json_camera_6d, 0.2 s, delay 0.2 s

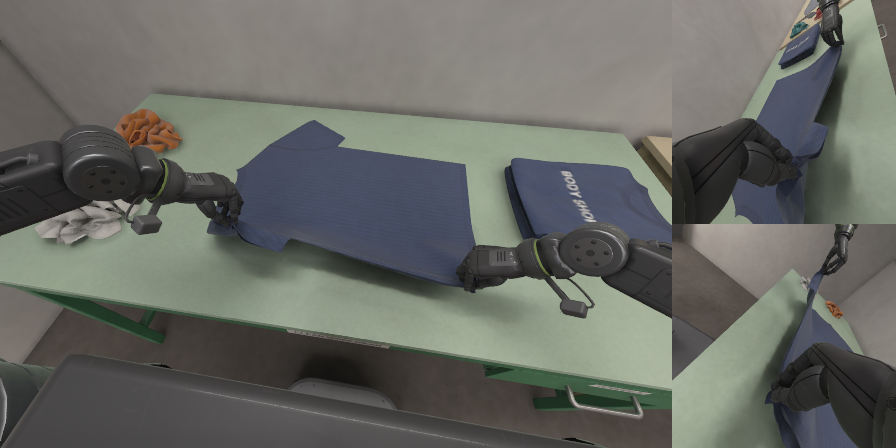R 265 121 525, 0 58 81, -95 -26 19, 0, tips 13 33 105, 19 42 106, 3 43 105, -11 38 102, -24 40 92. L -195 -8 488, 0 58 81, -80 48 -35, 0, tips 13 -33 105, 19 -45 106, 4 -45 106, -11 -38 102, -23 -39 92. Base. Head 9 54. Camera 1380, 0 -58 -81
{"right": {"position": [0.265, 0.121, 0.525], "rotation": [-0.320, 0.769, -0.554, -0.948, -0.260, 0.186], "gripper": 0.000, "thumb": [0.013, 0.033, 0.105], "index": [0.019, 0.042, 0.106], "middle": [0.003, 0.043, 0.105], "ring": [-0.011, 0.038, 0.102], "little": [-0.024, 0.040, 0.092]}, "left": {"position": [-0.195, -0.008, 0.488], "rotation": [0.597, 0.652, -0.467, -0.802, 0.484, -0.349], "gripper": 0.000, "thumb": [0.013, -0.033, 0.105], "index": [0.019, -0.045, 0.106], "middle": [0.004, -0.045, 0.106], "ring": [-0.011, -0.038, 0.102], "little": [-0.023, -0.039, 0.092]}, "base": [0.000, 0.000, 0.000], "head": [0.150, 0.948]}

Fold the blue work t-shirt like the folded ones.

{"right": {"position": [0.263, 0.121, 0.517], "rotation": [-0.320, 0.769, -0.554, -0.947, -0.260, 0.186], "gripper": 0.000, "thumb": [0.019, 0.072, 0.080], "index": [0.015, 0.019, 0.093], "middle": [0.004, 0.032, 0.099], "ring": [-0.010, 0.039, 0.103], "little": [-0.023, 0.040, 0.092]}, "left": {"position": [-0.198, -0.017, 0.460], "rotation": [0.570, 0.667, -0.480, -0.822, 0.461, -0.335], "gripper": 0.000, "thumb": [0.018, -0.074, 0.079], "index": [0.015, -0.020, 0.093], "middle": [0.004, -0.033, 0.100], "ring": [-0.010, -0.038, 0.102], "little": [-0.023, -0.040, 0.092]}, "base": [0.000, 0.000, 0.000], "head": [0.150, 0.948]}
